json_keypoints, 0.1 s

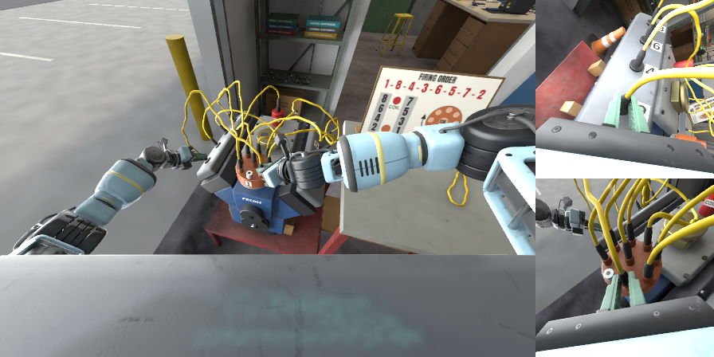R 500 16 972, 57 54 -62, 69 -72 1, 14. L 668 286 860, 63 -53 -57, -3 -75 66, 15. Base. Head 0 52. Camera 109 0 1418, 62 0 -79, 0 -100 0
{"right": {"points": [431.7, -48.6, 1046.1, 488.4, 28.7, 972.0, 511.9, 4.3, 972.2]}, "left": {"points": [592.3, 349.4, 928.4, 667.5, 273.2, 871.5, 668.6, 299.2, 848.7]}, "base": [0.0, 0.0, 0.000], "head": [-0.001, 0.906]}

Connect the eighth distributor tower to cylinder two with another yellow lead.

{"right": {"points": [433.7, -47.6, 1038.3, 493.4, 23.8, 961.8, 507.3, 9.4, 961.9]}, "left": {"points": [593.3, 344.2, 922.5, 666.3, 272.2, 859.4, 666.9, 287.6, 845.9]}, "base": [-0.1, -0.2, 0.000]}
